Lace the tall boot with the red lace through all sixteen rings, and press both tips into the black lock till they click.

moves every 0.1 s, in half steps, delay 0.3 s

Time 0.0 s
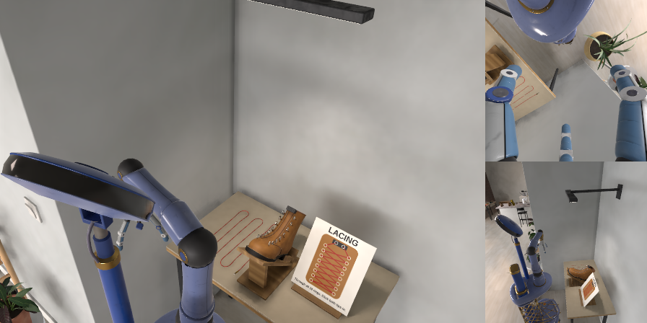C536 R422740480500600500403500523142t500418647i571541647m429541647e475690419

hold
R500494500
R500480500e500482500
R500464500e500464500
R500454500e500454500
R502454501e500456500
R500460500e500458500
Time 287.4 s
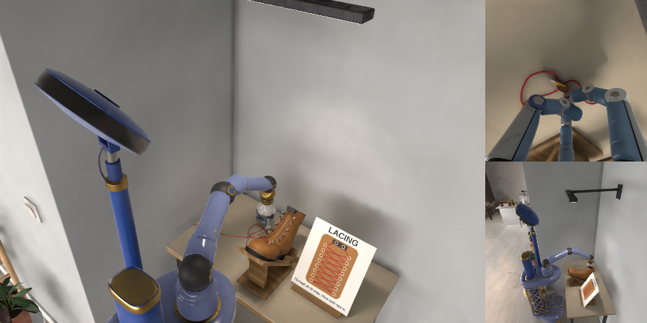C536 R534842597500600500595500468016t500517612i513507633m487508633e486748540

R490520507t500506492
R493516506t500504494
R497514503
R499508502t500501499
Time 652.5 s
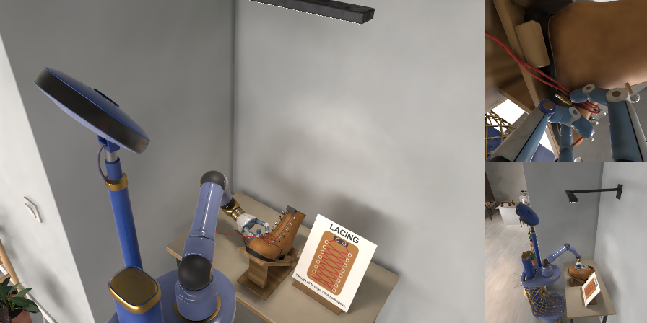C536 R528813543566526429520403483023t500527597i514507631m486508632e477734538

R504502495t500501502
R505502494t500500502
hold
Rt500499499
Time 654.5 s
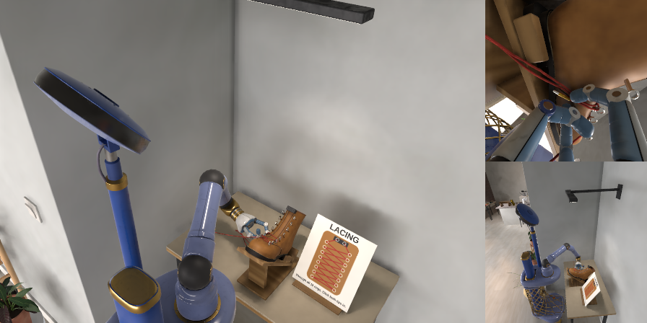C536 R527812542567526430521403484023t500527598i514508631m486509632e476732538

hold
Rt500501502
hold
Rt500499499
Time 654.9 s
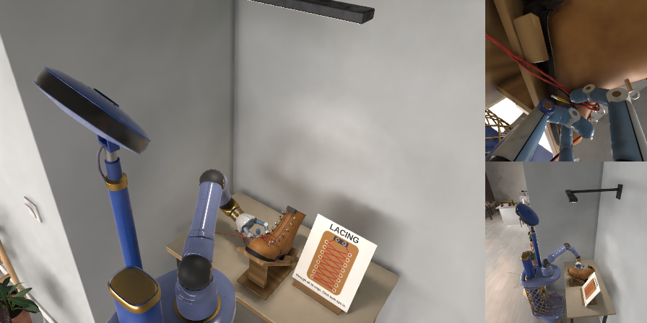C536 R528812542566526430520403484023t500527598i514508631m486508632e476732538

Rt500499499
hold
Rt500500499
hold
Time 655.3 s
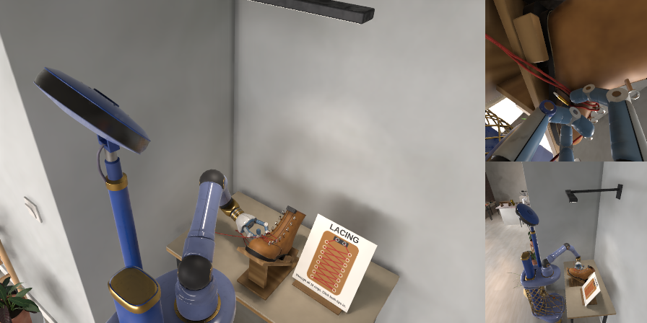C536 R528812542566526430520403484023t500527598i514507631m486508632e476732538

Rt500501500
Rt500500501
Rt500500502
Rt500500502
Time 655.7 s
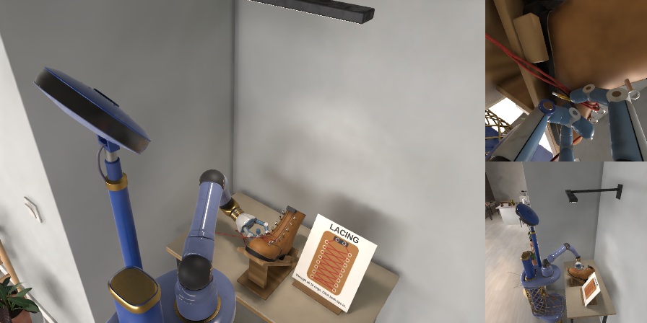C536 R528812542566526430520403484023t500528598i514507631m486508632e476732537

hold
Rt500500498
Rt500499499
Rt500499499
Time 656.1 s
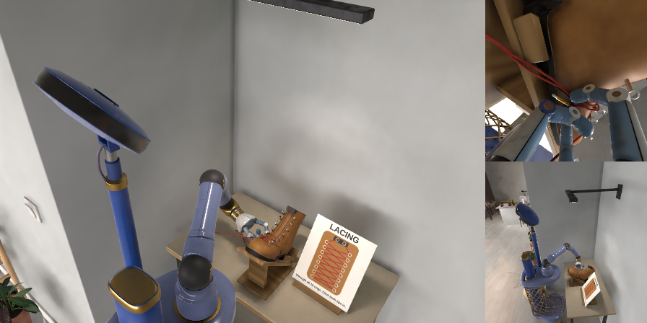C536 R528812542566526430520403484023t500527600i514507631m486508632e476732537

Rt500499499
Rt500500499
hold
Rt500501501
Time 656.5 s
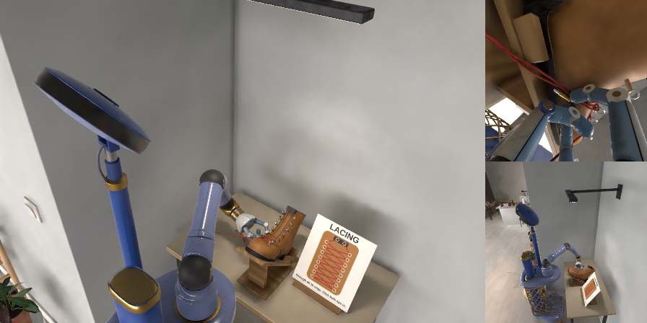C536 R528812542566526430520403484023t500527598i514507631m486508632e476732538

Rt500501502
hold
hold
Rt500499499
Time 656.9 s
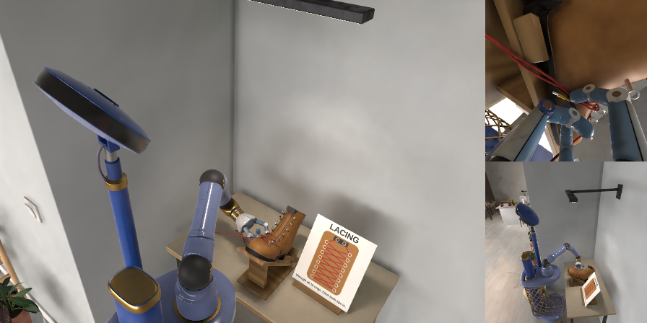C536 R528812542566526430520403484023t500527599i514507631m486508632e476732538

hold
hold
Rt500500499
hold
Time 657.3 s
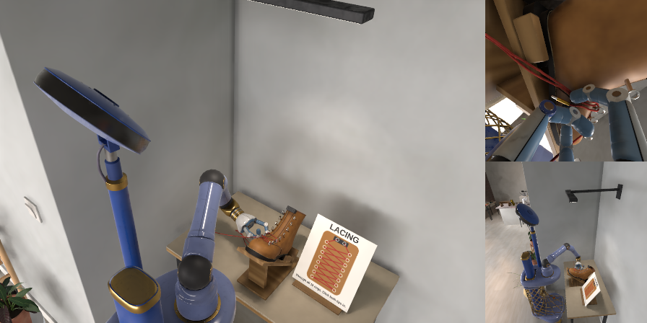C536 R528812542566526430520403484023t500527599i514507631m486508632e476732538

hold
Rt500500501
hold
Rt500501502
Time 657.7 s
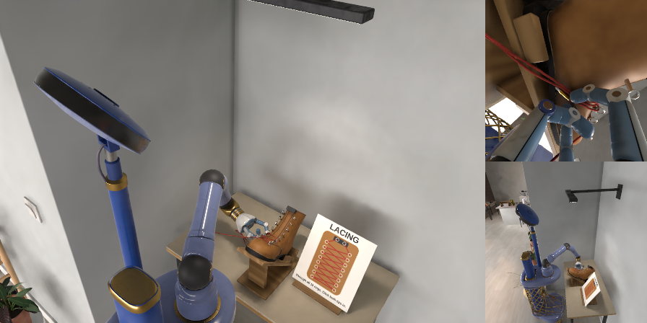C536 R528812542566526430520403484023t500527598i514507631m486508632e476732537

Ri496498501m503498501
Rt500500499
Rt500499499m503498501
Ri496498501m503498501
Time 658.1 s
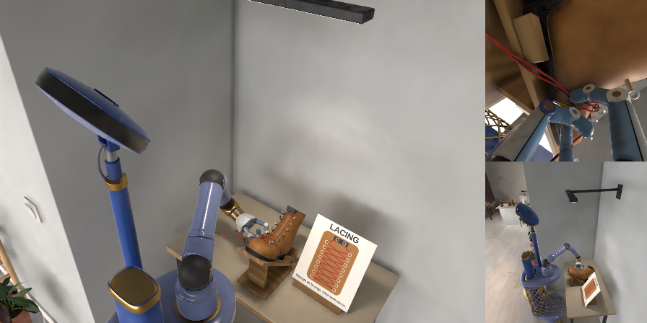C536 R528812542566526430520403484023t500528600i513507631m487508632e476732538

Rt500499499i496498501m503497501
Rm503497501
Ri496499501m503498501
Rt500501501m504498501
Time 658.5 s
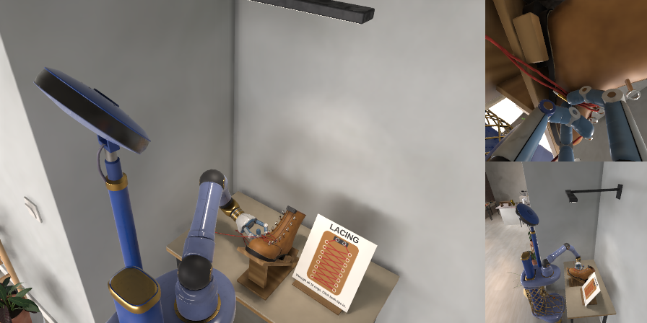C536 R528812542566526430520403484015t500527598i508504631m491505631e477732537

Ri495499500
Rt500501502i495500500m504499500
Ri495500500m503499499
Rt500499499i494501500
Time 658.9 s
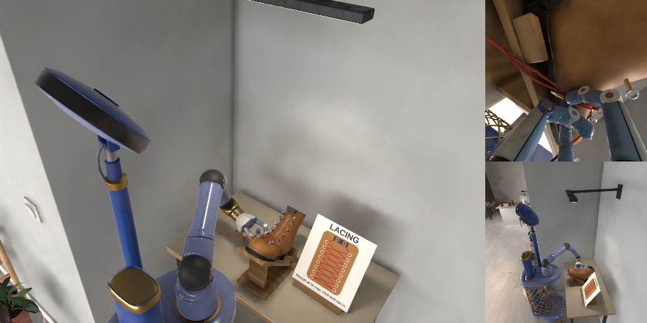C536 R527812542566526430520403484014t500527598i508504632m492503633e476732537

Rt500499499
Rm503500499
Rt500500499
hold
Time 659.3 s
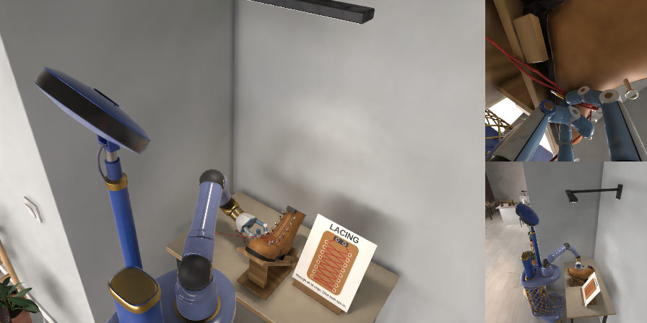C536 R527812543567526430521403484013t500527598i507504632m492503633e476732537

hold
Rt500500501
Rt500501502i496499501m504499501
Ri495498499
Rt500501502m504499500
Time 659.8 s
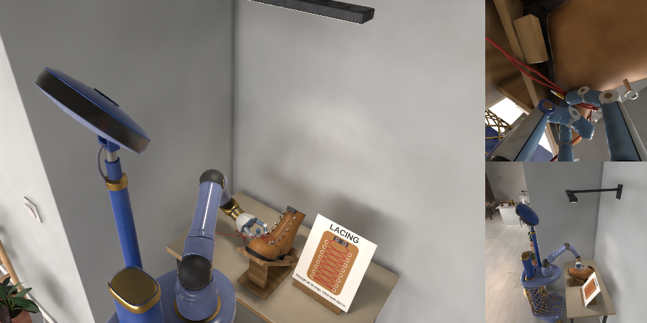C536 R528812543567526430521403484013t500527597i507504633m492503634e476732537

hold
Rt500499499
Rt500499499i494499498
hold
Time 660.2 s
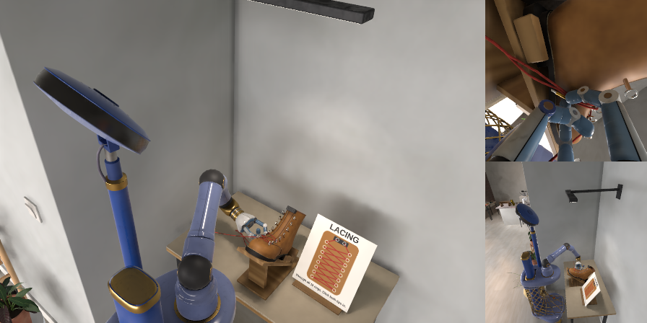C536 R527812543567526430520403484013t500528600i508504633m492503634e476732537

hold
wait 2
R506502492
R504500495
R501498498
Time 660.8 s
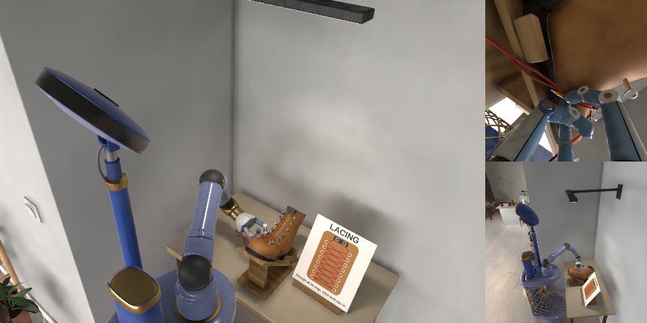C536 R527812543567526430520403484013t500527599i508504633m492503634e476732537

R498496499
R497492503
R495490506t500500498
hold
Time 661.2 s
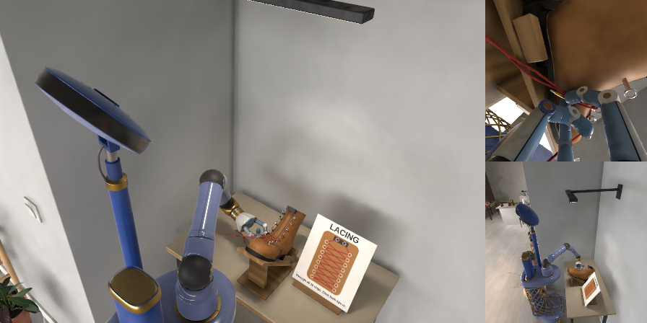C536 R527811543566526430521403484012t500527599i506503633m492502635e476732537

R497498501
hold
R500498500t500500501
hold
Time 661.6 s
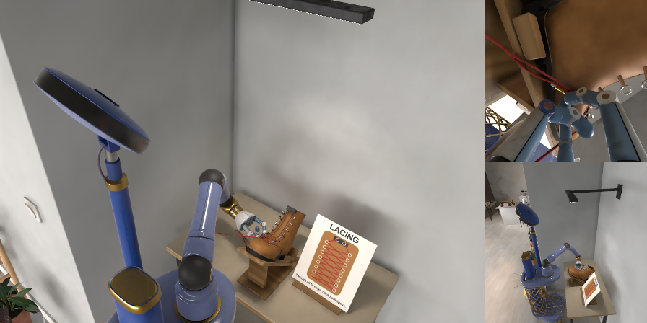C536 R526810544566526430521403484011t500527597i505503633m492502635e476731537

R500500500t500500502
Rt500501502
hold
Rt500500498
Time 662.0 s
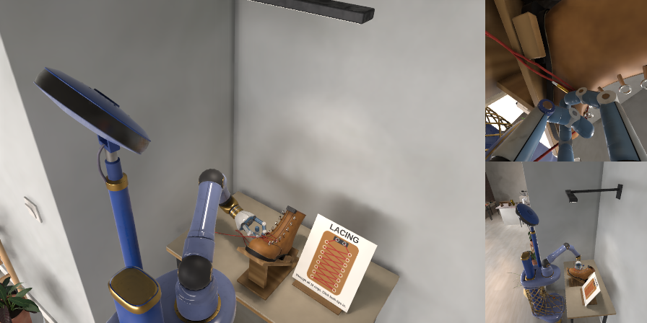C536 R526810544566526430521403484011t500527598i505503633m492502635e476731537

Rt500499499
Rt500499499
Rt500499499
Rt500500499
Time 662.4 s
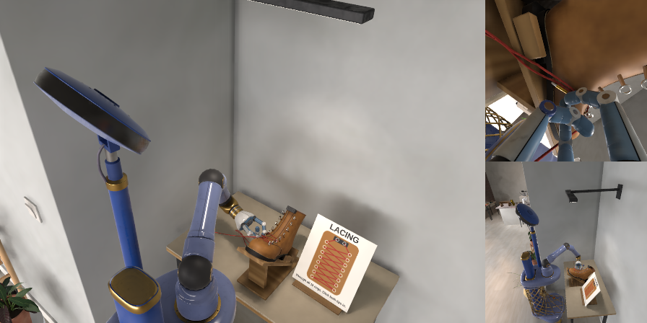C536 R526810544566526430521403484011t500527598i505503633m492502635e476731537

hold
Rt500501501
Rt500501502
hold
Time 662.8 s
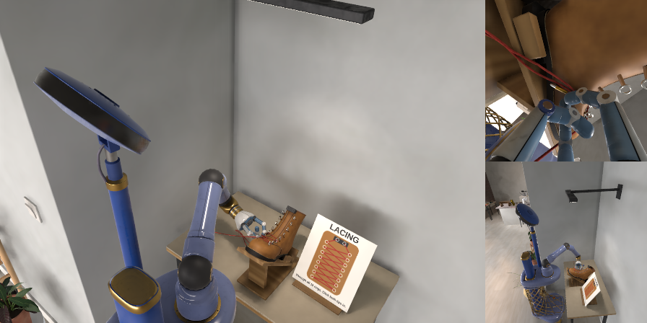C536 R526810544566526430521403484011t500527597i505503633m492502635e476731537

hold
Rt500499499
Rt500499499
hold
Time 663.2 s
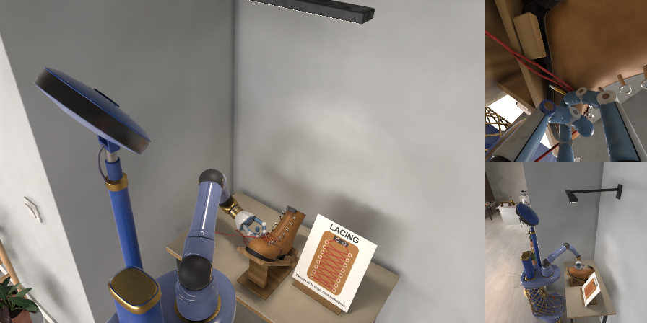C536 R526810544566526430521403484012t500528599i505503633m492502635e476731537

Rt500500499
hold
hold
Rt500500501
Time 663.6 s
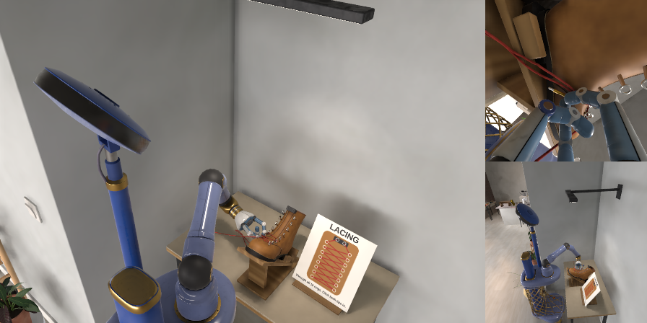C536 R526810544566526430521403484011t500527598i505503633m492502635e476731537

Rt500500502
hold
hold
Rt500500498
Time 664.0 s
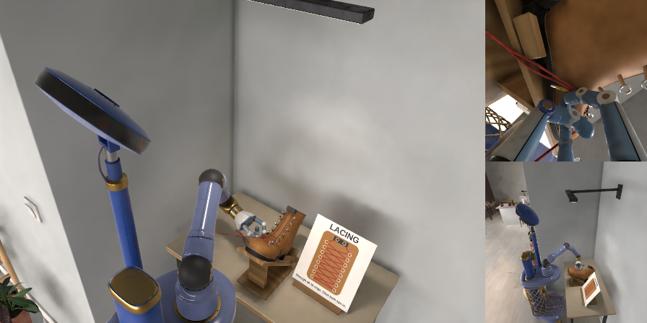C536 R526810544566526430521403484011t500527598i505503633m492502635e476731537

hold
hold
hold
hold
